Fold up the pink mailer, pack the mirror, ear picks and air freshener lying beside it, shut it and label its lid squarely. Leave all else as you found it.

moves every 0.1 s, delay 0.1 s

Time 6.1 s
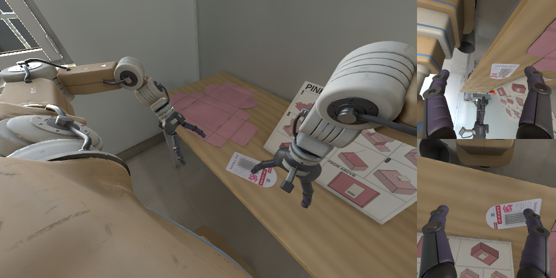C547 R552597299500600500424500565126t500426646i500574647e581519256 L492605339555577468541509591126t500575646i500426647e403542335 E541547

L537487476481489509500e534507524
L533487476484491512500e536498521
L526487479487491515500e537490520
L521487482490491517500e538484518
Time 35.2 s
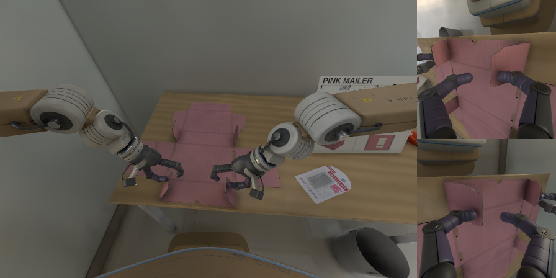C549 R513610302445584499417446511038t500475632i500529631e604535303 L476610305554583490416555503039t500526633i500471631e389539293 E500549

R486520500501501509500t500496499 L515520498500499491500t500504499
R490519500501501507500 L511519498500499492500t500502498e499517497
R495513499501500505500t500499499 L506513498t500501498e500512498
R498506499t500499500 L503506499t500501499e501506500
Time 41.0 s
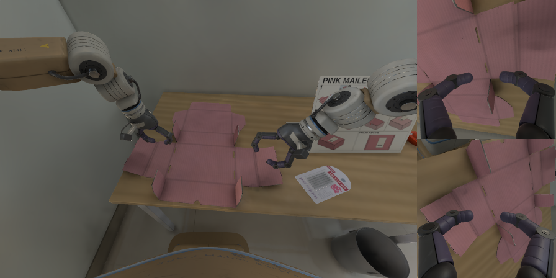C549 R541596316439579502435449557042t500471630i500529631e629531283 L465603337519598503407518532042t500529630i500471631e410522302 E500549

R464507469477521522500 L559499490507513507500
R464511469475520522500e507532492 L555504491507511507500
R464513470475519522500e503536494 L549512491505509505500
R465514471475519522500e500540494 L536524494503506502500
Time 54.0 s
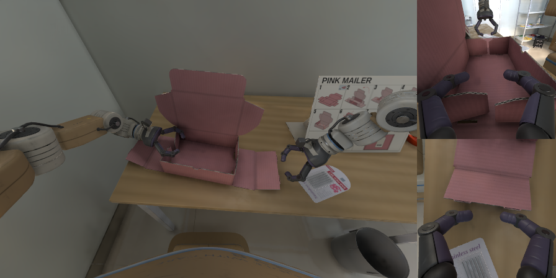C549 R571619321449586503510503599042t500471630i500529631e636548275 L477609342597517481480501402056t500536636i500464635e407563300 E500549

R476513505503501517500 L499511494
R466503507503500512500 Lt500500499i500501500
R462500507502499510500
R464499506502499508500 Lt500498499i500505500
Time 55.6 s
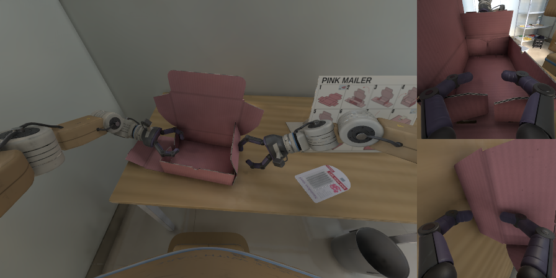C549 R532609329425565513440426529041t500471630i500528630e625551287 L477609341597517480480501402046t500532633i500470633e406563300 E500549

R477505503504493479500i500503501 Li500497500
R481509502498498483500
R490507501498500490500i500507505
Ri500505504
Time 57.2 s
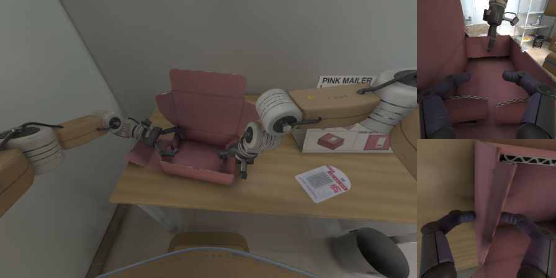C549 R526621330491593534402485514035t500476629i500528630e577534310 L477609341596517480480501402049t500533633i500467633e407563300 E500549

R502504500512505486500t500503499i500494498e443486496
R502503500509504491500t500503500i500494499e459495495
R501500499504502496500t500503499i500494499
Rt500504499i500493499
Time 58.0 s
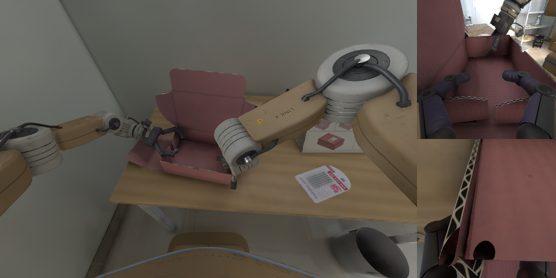C549 R528623331510587549402500519021t500482628i500519628e560530308 L477609341596517480480501402050t500533633i500467633e406563299 E500549

Rt500505499i500494498
Rt500506498i500493497
Rt500507498i500492497
R499499500t500507497i500492496
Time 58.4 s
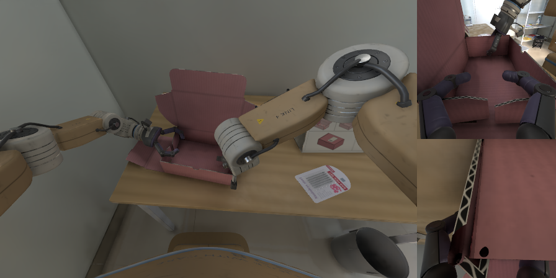C549 R528623331510587549402500519016t500484628i500517628e560530308 L477609341596517480480501402050t500533633i500467633e406563299 E500549

Ri500494497
Rt500507498i500495499
Ri500498500
R498500500502500500500t500510496i500493498
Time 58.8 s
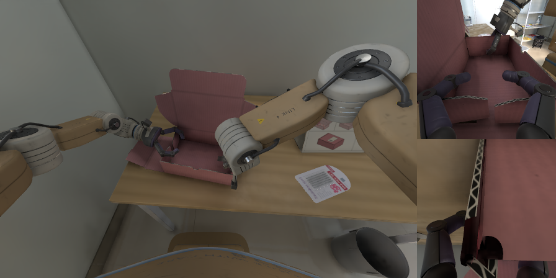C549 R528623331510587549402500520009t500486628i500512627e560530308 L477609341596517480480501402050t500533633i500467633e406563299 E500549

R498502499503500500500t500512494i500490495e491498498
R499504499503500500500t500513494i500488495e490499498
R499505499e492498498
R499505499e495500499
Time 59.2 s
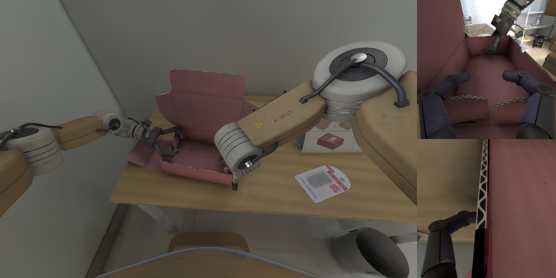C549 R529623331510585552402500520005t500489627i500510626e558529308 L477609341597517480480501402050t500533633i500467633e406563299 E500549

Re498503500
hold
R498505499
hold
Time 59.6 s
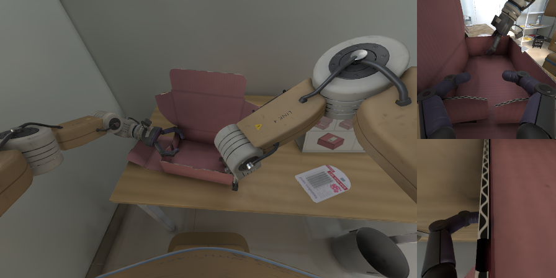C549 R529623331510585552402500520005t500489628i500510627e557528308 L477608342596517480480501402050t500533633i500467633e406563300 E500549

R499505499t500509497i500491496 L500508495
Rt500507497i500493497 L500505495
R500505499t500506498i500494498 L499503495
Ri500495499
R500505499t500505499i500496499 L500504495
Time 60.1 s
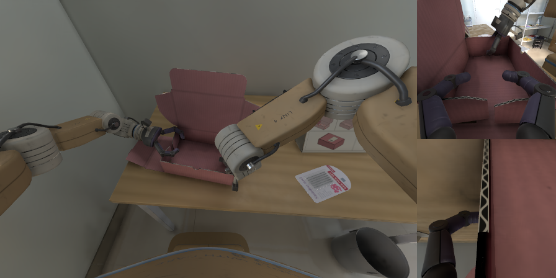C549 R529623331510585552402500519005t500489628i500511627e558528307 L477608341597516480480501402050t500533633i500467633e406563299 E500549

R500508499
R499509499i500497499
R499511499t500504499i500497500
R500512499
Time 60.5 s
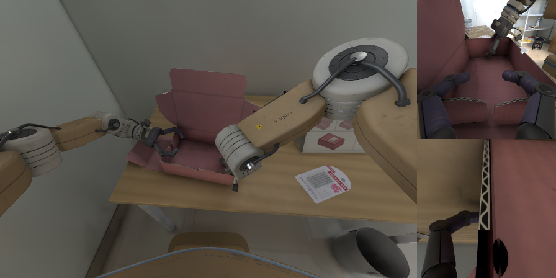C549 R529624331510585551402500520005t500489628i500511627e558529308 L477608341597515480480500402051t500533633i500466633e406564299 E500549

R500512499
R500512499502500499500
R501499500500500500500 L501499499500500500500
R501499500
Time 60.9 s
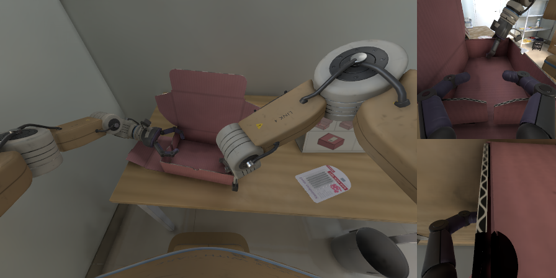C549 R529625330510587549402500519005t500489629i500511628e560529308 L477608341597516480480500402051t500533633i500466633e406563299 E500549

Rt500506498i500495498
hold
hold
hold
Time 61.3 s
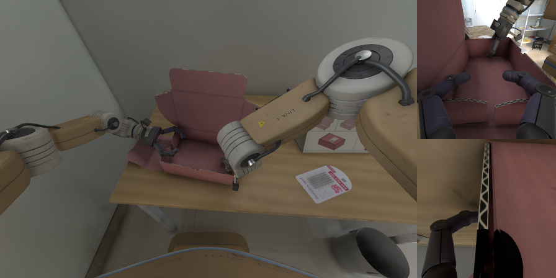C549 R530625330510587549402500520005t500490629i500511629e560528307 L477607341597516480480500402051t500534633i500467633e405563298 E500549

R500499498t500502499i500497499
R500497498t500499500i500500499
R500493499t500497500i500502500
R500487499499500500500t500496500i500504500e502485498
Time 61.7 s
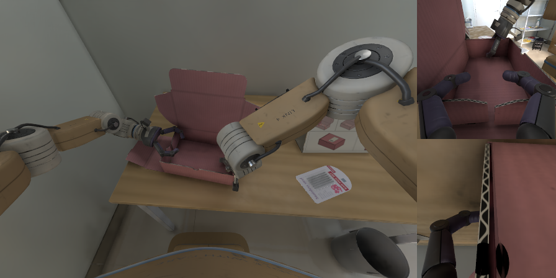C549 R529624330510586549402500519007t500488630i500512629e559528307 L477607340597515480480500402051t500534633i500467633e405563298 E500549

R501472500489501502500t500487501i500512501e518467496 L501500497
R499456500478499504500t500482500i500516501e535459494
R495451501474492505500t500486500i500513501
R491457501477484505500t500494499
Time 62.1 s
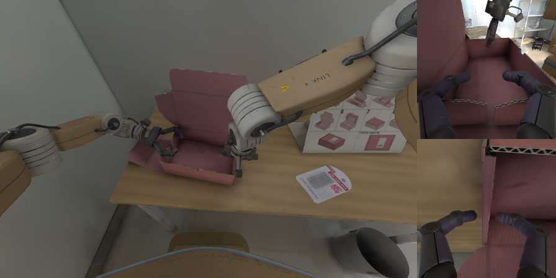C549 R528608330505596526401501515038t500471630i500526630e570513305 L477608341597515480480500402051t500534633i500467633e406563298 E500549

R484470502485473504500
R480485503494467503500
R487494502499478502500
R497498500500492501500
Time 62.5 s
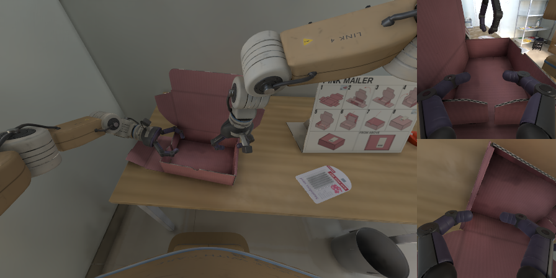C549 R521600330495599512402497479042t500470630i500529630e572510303 L477608340597515480480500402051t500534633i500467633e406563298 E500549

R501499499
hold
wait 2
R502499499
hold
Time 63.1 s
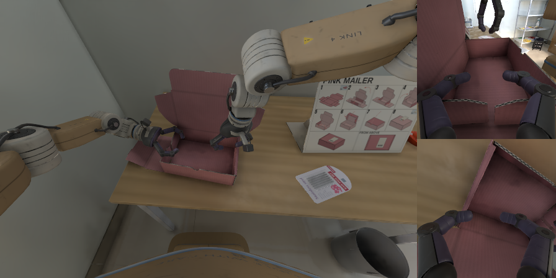C549 R521600331494599512403497476042t500471630i500529630e573510303 L477608341597515480480500402051t500534633i500467633e406563298 E500549

R502500498
hold
R501499499
hold
R489502502 L499495497t500493496i500509496
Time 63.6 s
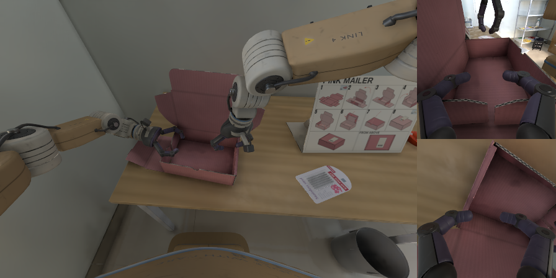C549 R521600331494599512403497476042t500471630i500529630e573510303 L477608341597515480480500402051t500534633i500467633e406563298 E500549

R466507507 L495485498t500491495i500512494
R457517508 L487476500501501503500t500491496i500512495
R466529506 L479471502503502508500t500502500i500498500
R480537503 L470475504506504516500i500494502
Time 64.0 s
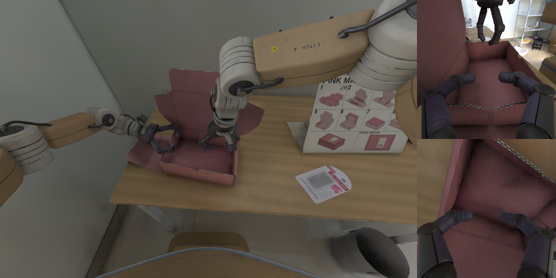C549 R508606333494599512403497476042t500471630i500529630e557517304 L473601341596519480479500402030t500525629i500478628e400556297 E500549

R491530501 L468486504506505519500t500504501
R499514500 L482494501503503511500
hold
R501499498
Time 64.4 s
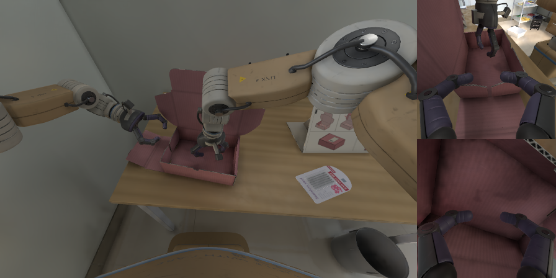C549 R504617334494599512403497476042t500471630i500529630e554524304 L462596343590538478475502403042t500529630i500471630e399545299 E500549

hold
R501500499 L499498498501500501500
R501504499 L493497500502501504500
R500508499 L488497501502502507500
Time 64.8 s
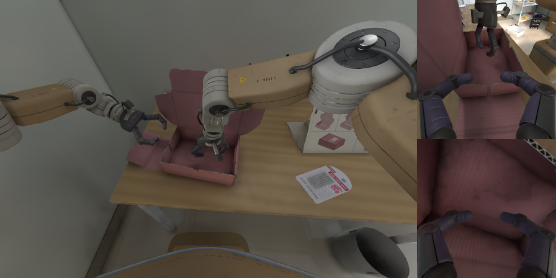C549 R504617334494599512403497476042t500471630i500529630e554524305 L461596343589540478475502403042t500529630i500471630e399543299 E500549

R500508499 L489498500502502507500
R500509498 L485498500503502510500
R500515498 L470499503506504519500
R501520499 L456502507509505526500
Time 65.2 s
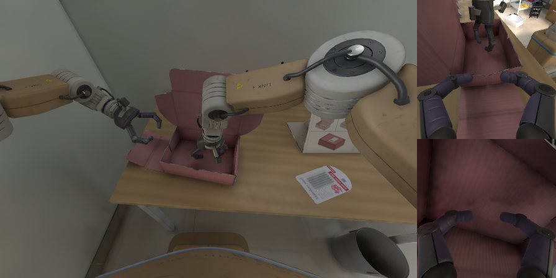C549 R503622334494599512403497476042t500471630i500529630e552528305 L454597344581553477471503404042t500529630i500471630e401534300 E500549

R502519499 L453509508509503528500
R501514499 L454517508509501529500
R500510498t500499502 L455522508509501529500
Rt500499504i500500503 L462520507508500525500
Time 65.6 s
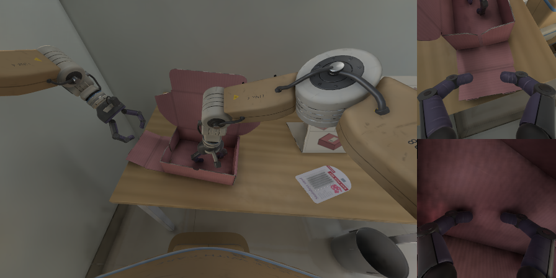C549 R503627335494599513403497476042t500471627i500529628e551532306 L432603348552584483466502406042t500529630i500471630e405525301 E500549

R501509498 L480511504505500515500e505500502
Rt500500506i500501504
Ri500501504
Rt500499506i500501504
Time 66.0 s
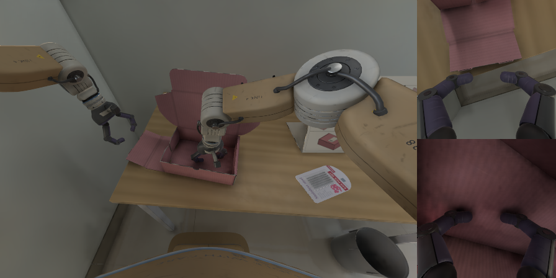C549 R504627335495599513403498476042t500471627i500529628e551531306 L423608350536593488466501406042t500529630i500471630e405524301 E500549

Rt500499506i500501504 L501499499
Ri500501504
Rt500498506i500501504 L499513499497498495500
Rt500498506i500501504 L497532500493494489500
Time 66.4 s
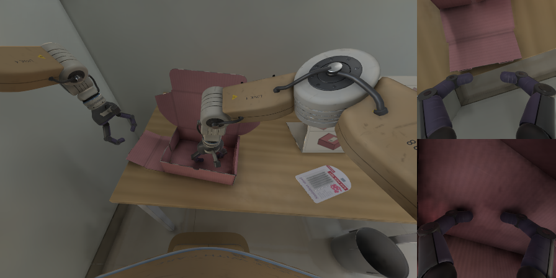C549 R504627335495599513403498476041t500471629i500529630e551531306 L423610350538591487467501406042t500529630i500471630e406527303 E500549

R500511498t500498506i500501504 L496534501493494487500
L499521500496497489500
Rt500497506 L502513499497499491500
Ri500502504 L504511500497499491500e502534497
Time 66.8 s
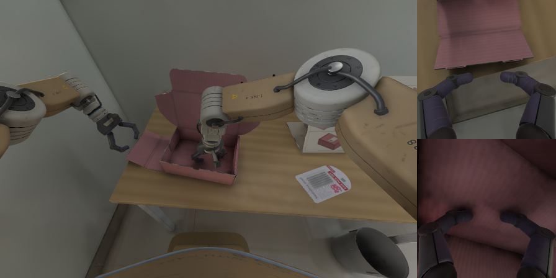C549 R504627335495599513403498476041t500471629i500529630e551531306 L423621351554582482472497404042t500529630i500471630e410546305 E500549

Rt500497506 L505512503498498490500e500542493
Rt500497507 L505510497497499491500e497540489
L517506491497500491500e492514494
L531502490498500490500
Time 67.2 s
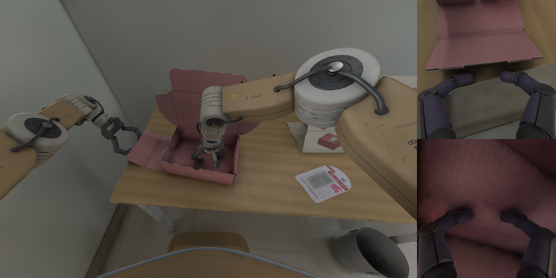C549 R504626335495599513403498476041t500471630i500529630e551531306 L427626349565573478472496404042t500529630i500471630e409558302 E500549

Ri500503504 L537498492499501490500
Rt500496506 L537498492499501491500
Rt500496507 L536498492500501493500
L532495492503504494500
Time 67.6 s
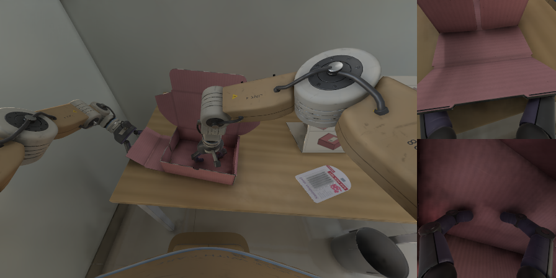C549 R504626335495599513403498476041t500471630i500529631e551531306 L443626346573564476470499405042t500529630i500471630e407554302 E500549

Rt500495507 L528486493511510493500
L525479494519516491500
L521476495527521489500
L519476495533524488500
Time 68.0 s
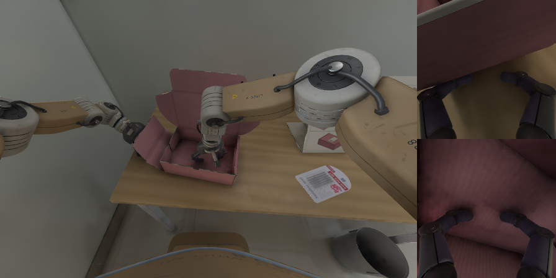C549 R504626335495599513403498476041t500471630i500529631e551531306 L453620344576560476455522413042t500529630i500471630e404548302 E500549

L516476495537526488500
Rt500494507i500504504 L513479496538526489500i500499501e493480496
L510483498539526492500
L511487498537525496500e495481497
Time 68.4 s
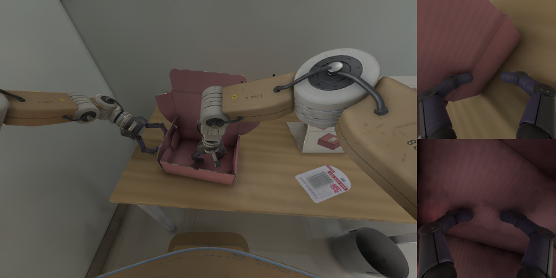C549 R504627335495599513403498476041t500471630i500529631e551531306 L459611343577560480437568461041t500529630i500471630e400538301 E500549

Ri500504503 L516490497533523502500e497483498
L519496496525517510500e504482501
Rt500494506 L522503495515510517500e515481506
Ri500505503 L521509494507504518500i500495503e522488509
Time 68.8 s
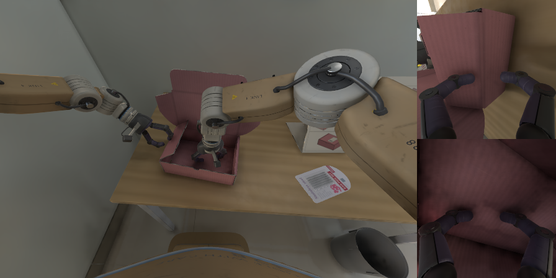C549 R504627335495599513403498476041t500471630i500528631e551532306 L465608343567573487428569512038t500529630i500475628e400530300 E500549

Rt500494506 L513508496502501512500i500493504e516495507
Li500495503
Rt500493506 Li500497503
Li500499502
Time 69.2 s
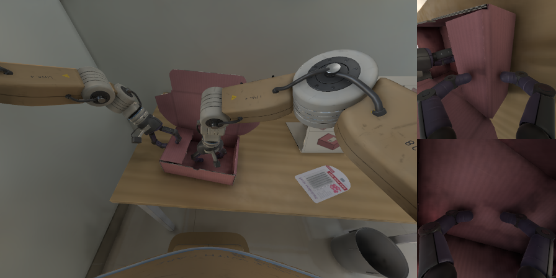C549 R503627335495599513403498476041t500471630i500529630e550532306 L469611342557582489420558516044t500529630i500468631e405527302 E500549

L501503499501499503500t500491500i500499500
Ri500506504 L502508499506499509500t500497500i500504499e503498501
L503514499511498514500t500497499i500506498e506498502
L503516499514498516500e505498502
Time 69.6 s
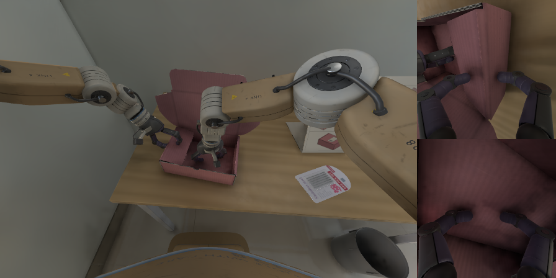C549 R503627335495599513403498476041t500471629i500528630e551531306 L469614342547588497414547520040t500525630i500469630e406525302 E500549

L500515499516497516500t500499499i500505499e506497502
L499514499518496516500t500498500e509497503
Ri500507504 L499512500519495515500e515497505
L498510500519495513500i500504500e519498506
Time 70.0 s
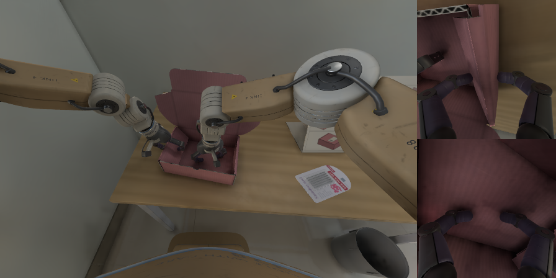C549 R503627335495599513403498476041t500471629i500529630e550531306 L468620342525594523405520524036t500524629i500471629e410524303 E500549

L498508501519494511500t500499500i500505500e522501507
Rt500493506 L498505501518495509500t500498499i500506499e518509507
L499503501514496506500t500497499i500506499e512514506
Ri500507504 L500501501508498503500t500496499i500506498
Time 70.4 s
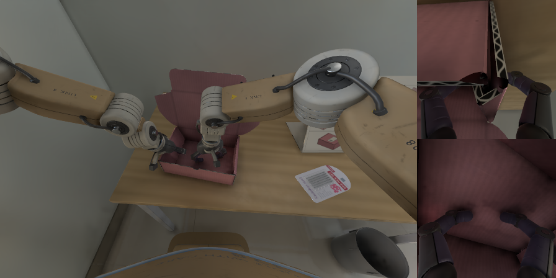C549 R503627335495599513403498476041t500471629i500529630e550531306 L466622343511589545402502521031t500522629i500475629e416525306 E500549

Lt500496499i500507498
Lt500496499i500507498
Ri500508504 Lt500496499i500508498
R500499499500500500500 L500499499t500496499i500508497
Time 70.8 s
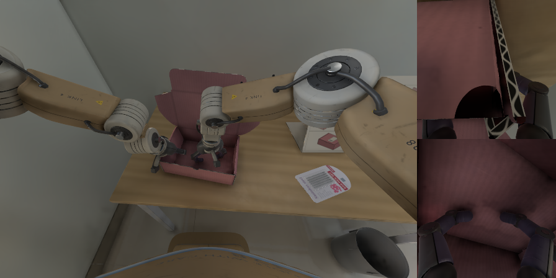C549 R503627335495599513403498476041t500471629i500529630e550531306 L467623343509587549402500519021t500517627i500480628e418527306 E500549

Lt500495499i500509497
L501498499t500495499i500509497
Rt500495503i500503502 Lt500494499i500508498
Ri500501501 Lt500493498i500508498
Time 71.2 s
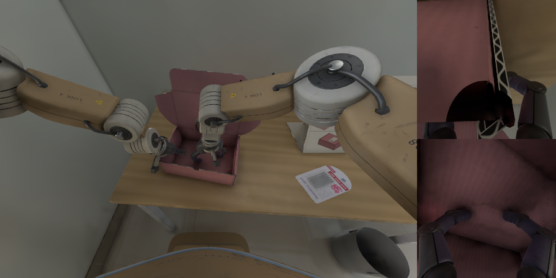C549 R503626335495599513403498476049t500469632i500534633e550530305 L466623343509587549402500519011t500514627i500487627e418527306 E500549

R502503499t500499500i500496500 Lt500492497i500508497
Rt500512494i500478491 Lt500493498i500506499
Rt500522488i500464481 Lt500495499i500501501
Rt500526485i500464474
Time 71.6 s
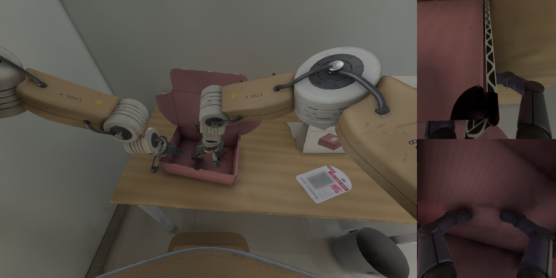C549 R503626335495599512403498476031t500474629i500522629e551531305 L467622343509587549402500519005t500511628i500489627e418527306 E500549

Rt500491503i500514505 L501500499502500500500t500493497i500507497
Ri500526512 L499502499503500499500t500491494i500512493
Ri500526513 Lt500491494i500513492
L499502499501500500500t500489494i500516492
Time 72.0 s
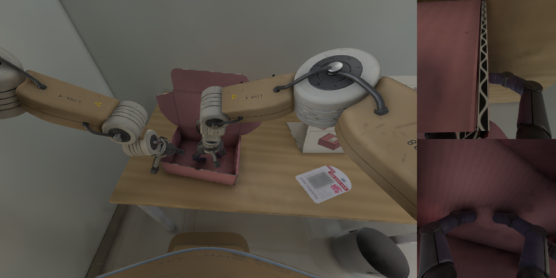C549 R503626335495599513403498476035t500473629i500525629e550531305 L466623343510585551402500520005t500509628i500488628e417527305 E500549

L500502499
Rt500497502
R501499499t500497502 L501499499
hold
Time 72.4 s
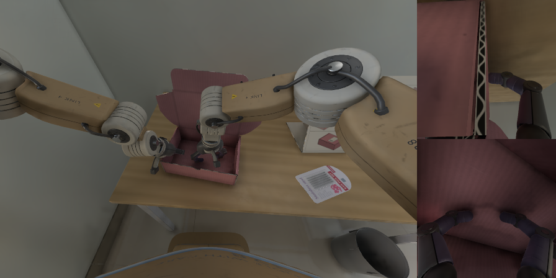C549 R503626335495599513403498476042t500471630i500529631e550531305 L466622343510585552402500520004t500509628i500488629e417527306 E500549

hold
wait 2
R501506498 L501506499t500491494i500515492
R501512498500500501500 L501512498t500493495i500512494
R501512498 L501514498t500494497i500510496
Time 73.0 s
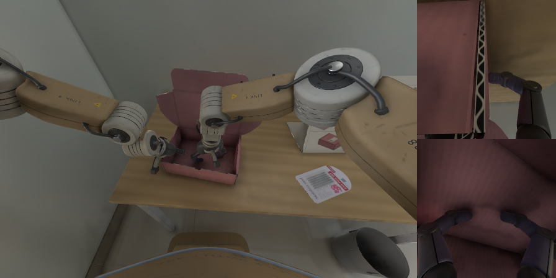C549 R503627335495599513403498476043t500470629i500529630e551532306 L467623344511584553402500519004t500509628i500488628e417529306 E500549

L501513498t500494497i500509496
Rt500499504 L501513498t500495499i500508497
Ri500499503 L501513498t500496499i500507497
Rt500500505 L501513499
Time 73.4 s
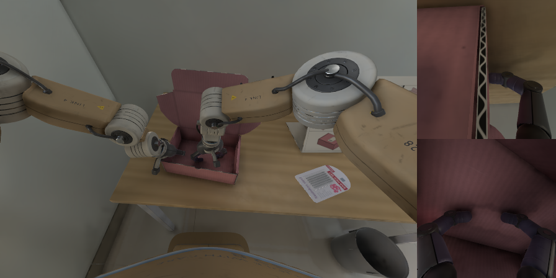C549 R503627336495599513403498477044t500470628i500530629e550532306 L467625344511585551402501519005t500509628i500488628e417530307 E500549

Li500506498
Rt500500506
Ri500499504 Li500505498
R500508498 Lt500497499i500504499
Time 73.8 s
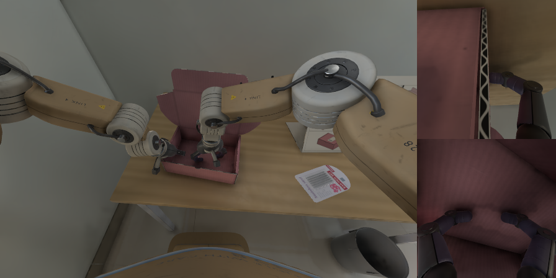C549 R503627336495599513403498477043t500470629i500530629e550532306 L467625344510586550402500519005t500510628i500488628e417530307 E500549

R500489498 L501510499t500499500i500501500
R500468498t500499505i500498503 L501508499t500501500i500499500
R500451499t500500501i500499499 L500504500t500503500i500497500
R502446497t500501497 L500498500502499500500t500505500i500495500
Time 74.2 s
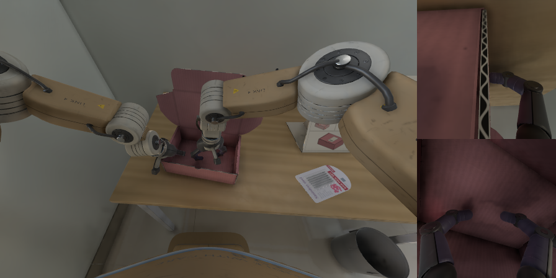C549 R503620335494599513403498476043t500470634i500529633e552527305 L467625343510586549402500520006t500510629i500488629e417529306 E500549

R510451494499500500500t500501496e513466494 L501484500496500501500t500520501i500482501
R521457490498500500500t500500497i500501499 L502467500489500503500t500522506i500469511
R536471484498501499500 L501453500480500505500t500521509i500479509
R548485479497501499500 L499446497473500506500i500489507e518461492
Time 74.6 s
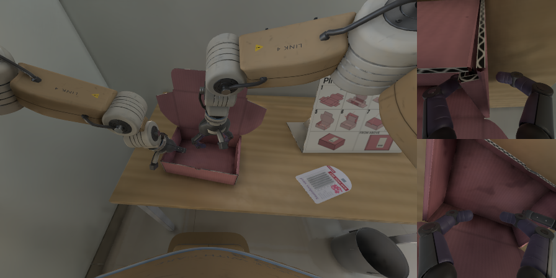C549 R510598332494599512403497477042t500471630i500529631e564511303 L467616342507592538402500520048t500531633i500466636e419519304 E500549

R552492477496501498500 L492449489472499506500t500505504i500500501
R554492477496501498500 L483456479475499505500
R552492477496501498500e547492491 L474470467485499502500i500501500
R551493477496502498500e545492487 L469482458494499501500
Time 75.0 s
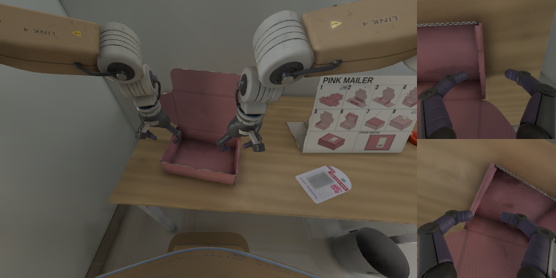C549 R532594323496600508402498478043t500470630i500529631e585507300 L461597336501600503402500519060t500538639i500461639e418507299 E500549

R551492477496502498500e542489482 L466487454498499501500
R552492478496501498500e541489478 L467488455
R553493477495501498500e541495477 L468489455499499500500
R548494479496501498500 L470490458499498500500e465493473
